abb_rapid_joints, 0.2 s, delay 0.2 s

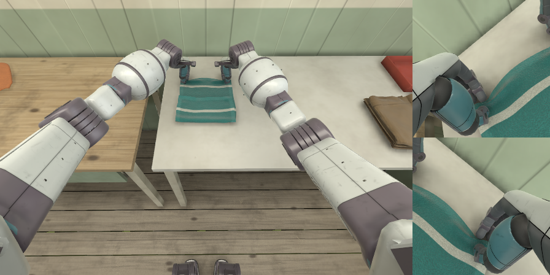R joints 60 11 -35 55 23 -58 15, 919 -105 18, -3 -1 -100, 99 14 -3, 16, tips 23 46 148, 29 79 152, 6 87 152. L joints 68 18 -59 55 38 -52 27, 920 113 18, -3 1 -100, -99 14 3, 14, tips 23 -47 148, 29 -78 151, 6 -86 152. Torso joints 541. Base. Head 0 58. Camera 131 0 705, 53 0 -85, 0 -100 0
T_ROB_R: MoveAbsJ [60.0,10.6,-34.7,55.1,22.6,-58.4,14.9], vmax, fine, tool0;
T_ROB_R: g_MoveTo 16.2;
T_ROB_R: Set_thumb [22.9,46.3,148.2];
T_ROB_R: Set_index [29.4,79.1,151.8];
T_ROB_R: Set_middle [5.7,86.8,152.3];
T_ROB_L: MoveAbsJ [68.2,18.5,-58.9,54.8,37.7,-52.4,26.6], vmax, fine, tool0;
T_ROB_L: g_MoveTo 14.1;
T_ROB_L: Set_thumb [23.0,-47.3,147.9];
T_ROB_L: Set_index [29.4,-77.7,151.4];
T_ROB_L: Set_middle [5.9,-86.0,152.2];
Set_torso [541.4];
Set_base [0.0,0.0,0.0];
Set_head [0.0,58.0];

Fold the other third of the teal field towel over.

T_ROB_R: MoveAbsJ [59.5,10.9,-34.8,56.0,22.5,-59.0,15.1], vmax, fine, tool0;
T_ROB_R: g_MoveTo 3.9;
T_ROB_R: Set_thumb [22.6,49.7,148.9];
T_ROB_R: Set_index [29.4,73.2,151.7];
T_ROB_R: Set_middle [5.7,78.1,152.4];
T_ROB_L: MoveAbsJ [67.9,19.0,-58.9,55.8,37.5,-52.8,27.0], vmax, fine, tool0;
T_ROB_L: g_MoveTo 5.5;
T_ROB_L: Set_thumb [22.6,-48.6,149.5];
T_ROB_L: Set_index [29.4,-73.4,152.2];
T_ROB_L: Set_middle [5.9,-78.9,152.3];
Set_base [0.0,0.1,0.0];
Set_head [0.1,58.0];
